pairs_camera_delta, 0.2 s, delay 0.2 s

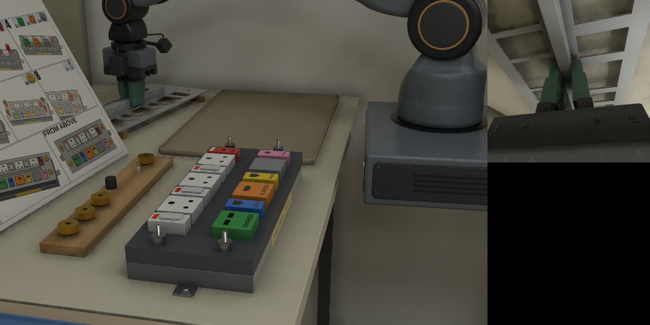R -228 -132 1355, 1 94 35, 89 15 -43, 12. Base. Camera 381, -1 -94 -35

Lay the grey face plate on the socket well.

position x=+12 y=-51 z=-23 rotation rx=+0.0 ry=-0.5 rz=-0.2 grip=-12 | base forward=+0 left=+0 turn_left=+0.0
